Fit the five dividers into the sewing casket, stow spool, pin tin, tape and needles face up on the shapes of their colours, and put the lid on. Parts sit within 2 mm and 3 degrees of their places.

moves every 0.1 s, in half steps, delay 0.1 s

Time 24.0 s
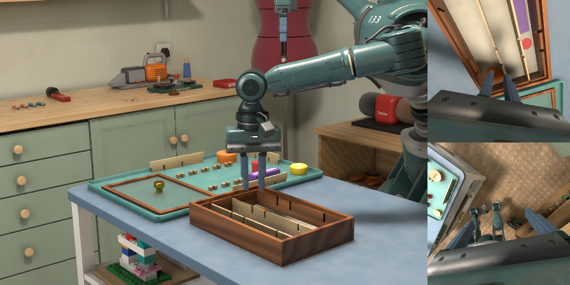C513 R557545767500600501507499600110e603502825 L523606589499600499400499508022e596536578

L507498615503570499500
L505498614503570499500
L505498616500568500500
L505498616500568500500
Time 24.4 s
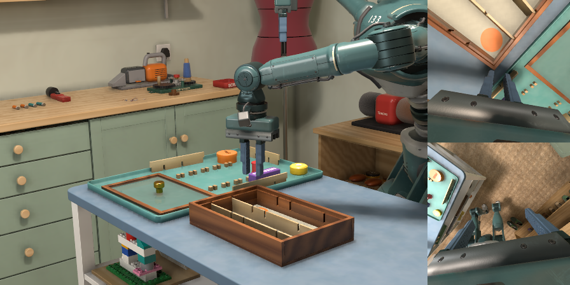C513 R557545767500600501507499600110e603502825 L524606611500600500415500553022e591535580

L505498616501570498500e448484532
L505498616501570498500
L505496616502568501500
L506498617502568501500
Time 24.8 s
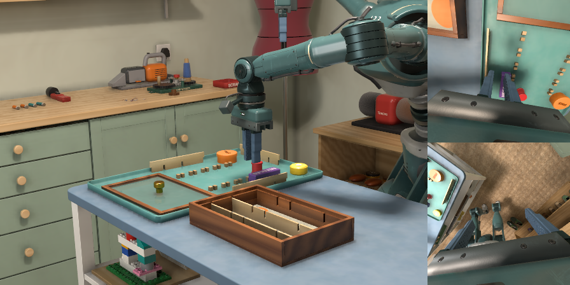C513 R557545767500600501507499600110e603503825 L525605640500600500460500592022e577532589

L505498614501568498500
L505498614501570498500e437490566
L505498616502570501500e442488570
L505498616502568501500
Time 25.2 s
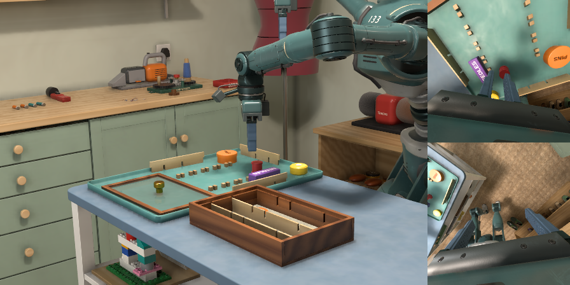C513 R557545767500600501507499600110e603502825 L526604662500600500506500600022e566530600

L505498616500568500500
L506496617500570500500
L506498608503566499500
L505498596503560499500
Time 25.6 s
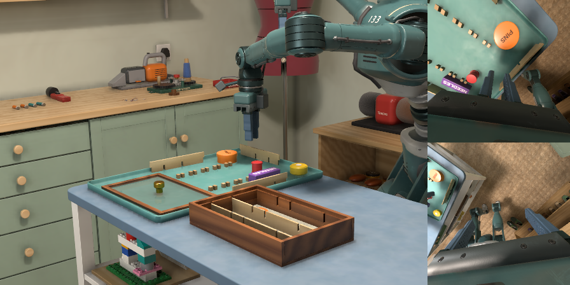C513 R557545767500600501507499600110e603502825 L528604691500600500561500580022e552531623

L503498576500550500500
L504498550500534500500
L501498527502518501500
hold
